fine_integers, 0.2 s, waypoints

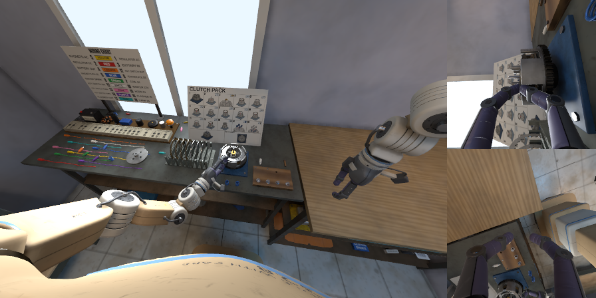R 361 -324 992, 0 0 -100, -92 39 0, 27, tips 0 -22 146, 0 22 146. L 506 55 883, 87 -49 1, 1 0 -100, 0, tips 0 4 144, 0 -7 146. Base. Head 8 49. Camera 94 9 1442, 64 9 -76, 14 -99 0
36113,-32397,99231,-17401,26117,37,2733,0,-2219,14576,0,2174,14647,50639,5485,88314,-9113,15716,-15810,0,0,382,14363,0,-679,14599,0,0,0,1380,8590

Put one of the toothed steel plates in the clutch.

36132,-32387,99210,-17408,26125,33,2759,0,-2128,14527,0,2194,14635,50645,5476,87689,-9157,15773,-15751,0,0,-2020,12865,0,3442,11427,1,0,-1,1355,8598
